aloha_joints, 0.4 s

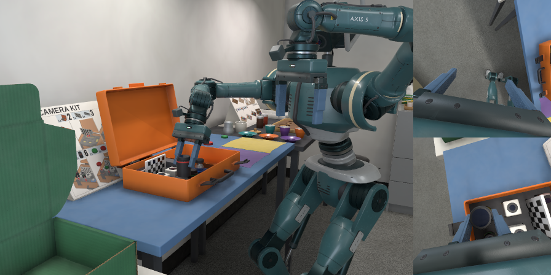R joints 89 23 -91 87 -106 65 32, 575 -16 104, 39 27 -88, 57 -82 1, 43. L joints -30 134 38 85 127 -92 21, 461 351 299, 0 0 -100, 0 -100 0, 110. Torso joints 342. Base. Camera 1009 965 417, -45 -87 -21, -89 46 1
[-0.528, 2.335, 0.665, 1.482, 2.209, -1.612, 0.369, 1.00, 1.558, 0.400, -1.583, 1.513, -1.844, 1.128, 0.565, 0.39, 0.342, 0.000, 0.000, 0.000]

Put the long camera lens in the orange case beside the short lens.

[-0.528, 2.334, 0.665, 1.482, 2.209, -1.612, 0.369, 1.00, 1.527, 0.386, -1.598, 1.490, -1.873, 1.097, 0.565, 0.33, 0.342, 0.000, 0.000, 0.000]
